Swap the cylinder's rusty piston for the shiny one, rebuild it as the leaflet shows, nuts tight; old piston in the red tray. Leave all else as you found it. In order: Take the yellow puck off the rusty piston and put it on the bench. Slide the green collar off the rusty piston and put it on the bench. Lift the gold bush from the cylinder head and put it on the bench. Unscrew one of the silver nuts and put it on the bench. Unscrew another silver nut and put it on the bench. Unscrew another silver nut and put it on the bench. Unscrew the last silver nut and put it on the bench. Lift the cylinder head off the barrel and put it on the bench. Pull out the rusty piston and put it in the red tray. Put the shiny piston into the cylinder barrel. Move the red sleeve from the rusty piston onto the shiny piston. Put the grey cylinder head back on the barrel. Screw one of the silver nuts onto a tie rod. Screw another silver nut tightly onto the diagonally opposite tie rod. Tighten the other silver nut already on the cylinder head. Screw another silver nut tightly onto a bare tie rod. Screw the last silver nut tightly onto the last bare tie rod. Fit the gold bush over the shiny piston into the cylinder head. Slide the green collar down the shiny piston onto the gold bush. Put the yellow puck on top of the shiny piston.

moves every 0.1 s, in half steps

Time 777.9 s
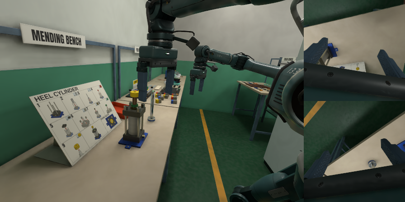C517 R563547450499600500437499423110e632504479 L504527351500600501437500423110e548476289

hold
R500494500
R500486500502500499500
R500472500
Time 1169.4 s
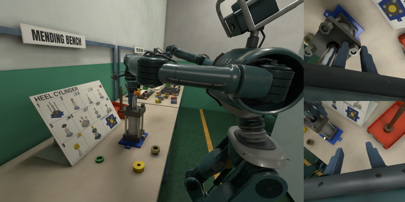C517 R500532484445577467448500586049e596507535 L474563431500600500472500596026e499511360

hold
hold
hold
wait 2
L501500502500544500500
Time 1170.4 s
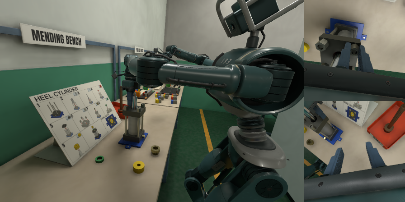C517 R500532484445577467448500586049e596507535 L474563431499600500540500592017e499512360

L500500500499602498500
L500500500499602498500
L500498500499602498500
L500498500497602499500
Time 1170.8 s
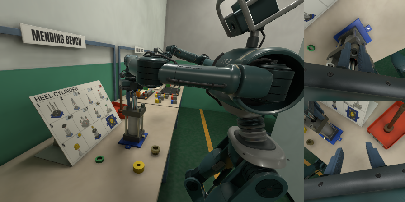C517 R500532484445577467448500586049e596507535 L474563431499600501592500539017e499512360

L500498500497602499500
L497498499497602499500
L497498499497604499500
L497498499497602499500
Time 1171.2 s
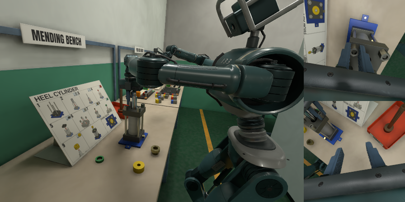C517 R500532484445577467448500586049e596507535 L474563431500600501593501464017e499512360

L497498499497602499500
L497498499497602499500
L496498500497602499500
L496498500498602501500
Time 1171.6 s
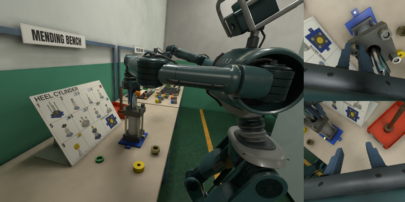C517 R500532484445577467448500586049e596507535 L475563431500600501552501414017e499512360

L496498500498602501500
L496498502498602501500
L496498502498602501500
L496498502498602501500
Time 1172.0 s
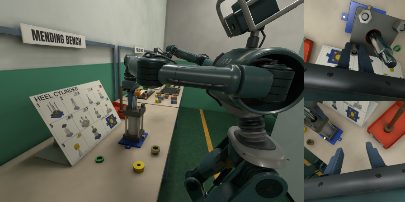C517 R500532484445577467448500586049e596507534 L475563430500600501469501405017e499512360

L496498502498596501500
L495498502498562501500
L496498502498522501510
hold
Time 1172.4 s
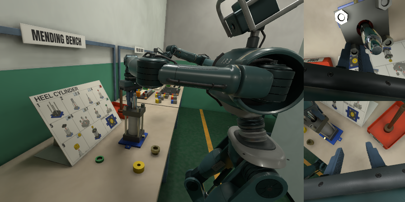C517 R500532484445577467448500586049e596507535 L475563430501600501430501429017e499512360

L497500503498492501500
L499502503498452501500
L500500500500410500500
L499500498501392502500
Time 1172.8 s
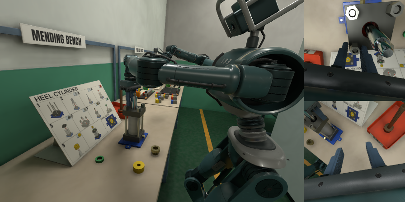C517 R500532484445577467448500586049e596507535 L474563431500600500457500410027e499512361

L499500498501388502500
L500500500500386500500
L500500500500388500500
L500500500500388500500
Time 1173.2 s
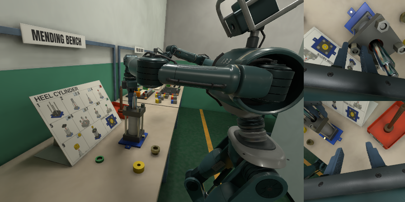C517 R500532484445577467448500586049e596507535 L474563431500600500529500404027e499512360

L500500500501388502500
L500500500501386502500
L500500500500388500500
L500500500500388500500
